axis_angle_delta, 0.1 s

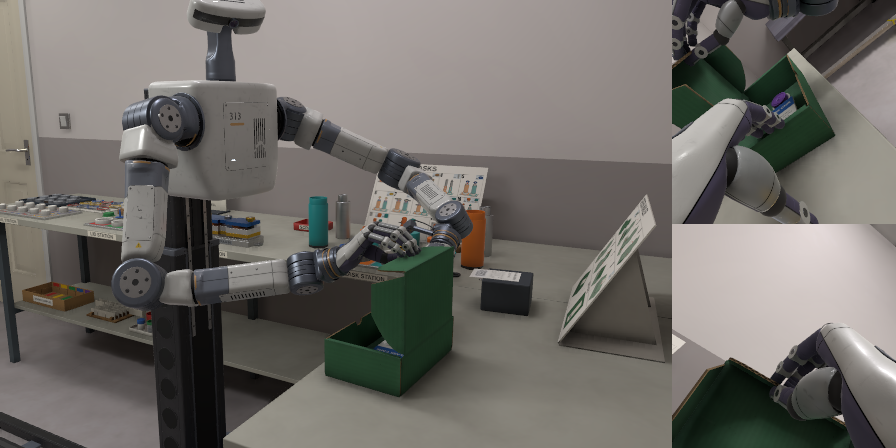R 605 -93 1010, 96 19 -22, 21 6 97, 0, tips 15 41 124, 21 54 125, 2 55 125, -13 53 122, -27 51 108. L 559 43 865, 2 -30 -95, -1 95 -30, 96, tips 15 12 123, 21 -102 125, 4 -106 126, -13 -107 121, -28 -104 102. Base. Camera 1060 -1052 1280, -53 82 -20, 84 55 0

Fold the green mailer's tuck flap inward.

right position: 0.4 0.0 -0.2; rotation: -0.01 1.00 -0.07 7.0; thumb: 0.0 -0.1 0.0; index: 0.1 0.1 0.0; middle: 0.0 0.1 0.0; ring: 0.0 0.1 0.0; little: 0.0 0.1 0.0
left position: -0.1 0.2 -1.5; rotation: 0.95 0.28 -0.15 2.8; gripper: 8.6; thumb: 0.0 0.0 0.0; index: 0.1 1.0 0.2; middle: 0.2 0.7 0.1; ring: 0.0 0.1 0.0; little: 0.0 0.0 0.0
base: 0.0 0.0 0.0
